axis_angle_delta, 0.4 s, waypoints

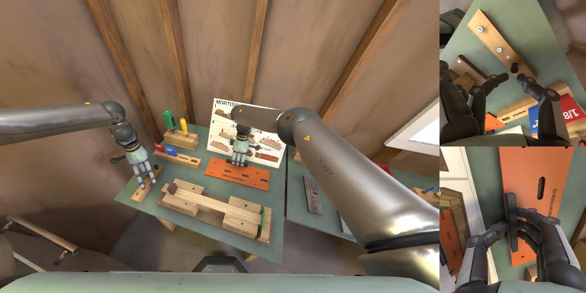R 613 -93 877, -28 7 -96, -92 25 29, 9, tips 0 -14 144, 23 13 146, 0 12 146, -23 12 146. L 520 351 937, -6 -4 -100, 89 46 -7, 13, tips 0 16 145, 23 -102 129, 0 -15 146, -23 -96 134. Base. Camera 137 3 1522, 68 1 -74, 1 -100 0

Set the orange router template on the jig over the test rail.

right position: 0.0 0.0 2.5; rotation: 0.96 0.27 0.12 0.1; gripper: 0.0; thumb: 0.0 2.5 -1.3; index: 0.0 -1.5 -0.6; middle: 0.0 -1.4 -0.6; ring: 0.0 -1.4 -0.6
left position: 0.0 0.0 0.0; gripper: 1.4; thumb: 0.0 0.0 0.0; index: 0.0 0.0 0.0; middle: 0.0 0.0 0.0; ring: 0.0 -0.5 -0.4
base: 0.0 0.0 0.0
